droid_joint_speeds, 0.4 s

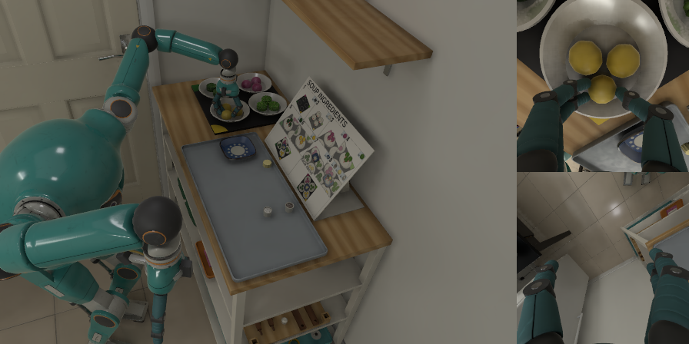R joints 7 141 37 64 -49 110 100, 469 -407 312, 0 0 -100, 0 100 0, 126, tips 0 -75 146, 12 74 147, -12 74 147. L joints 93 123 -73 102 -71 80 -11, 382 558 47, 0 2 -100, 97 -23 0, 34, tips 0 26 145, 12 -24 146, -12 -26 146. Torso joints 352. Base. Camera 642 -784 1039, -6 72 -69, 99 15 7

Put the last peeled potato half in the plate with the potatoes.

[0.00, 0.00, 0.00, 0.00, 0.00, 0.00, 0.00, 0.00, 0.000, 0.000, 0.000, 0.000, 0.000, 0.000, 0.000, 0.000, 0.000, -0.01, 0.00, -0.01, 0.01, 0.00, -0.01, 0.00, 0.65, 0.000, 0.025, 0.003, 0.000, -0.021, 0.001, 0.000, -0.026, 0.003, 0.000, 0.000, 0.000, 0.000]
